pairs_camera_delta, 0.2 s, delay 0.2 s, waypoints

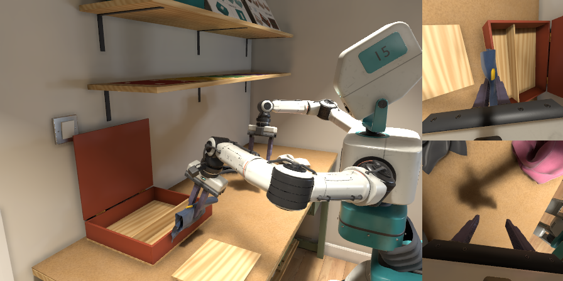R 224 97 1431, -11 99 3, 87 11 -49, 77. L -61 235 1012, -32 83 45, -79 -50 35, 16. Base. Camera 596, -1 -97 -25

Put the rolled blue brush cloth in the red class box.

R: position x=+1 y=+1 z=+1 rotation rx=+0.4 ry=-0.1 rz=+0.2 | L: position x=-8 y=+2 z=-3 rotation rx=-0.2 ry=-0.2 rz=+0.2 grip=-3 | base forward=+0 left=+0 turn_left=+0.0
